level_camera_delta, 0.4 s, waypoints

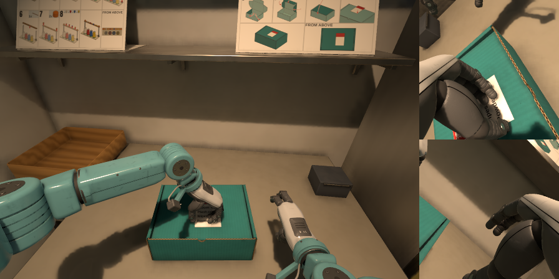R 180 454 341, 1 77 64, 0 -64 77, 73, tips 15 2 125, 21 91 125, 4 90 126. L -21 492 366, -24 97 1, -96 -23 -19, 35, tips 15 -21 124, 21 -70 125, 4 -72 125. Base. Head 0 32. Camera 617, 0 52 85, 100 0 0

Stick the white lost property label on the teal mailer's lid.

R501501501500500500513t500492500i500509500m501509500 L494496500499500502517t500508500i500482501m500491500 B500500500 E499500
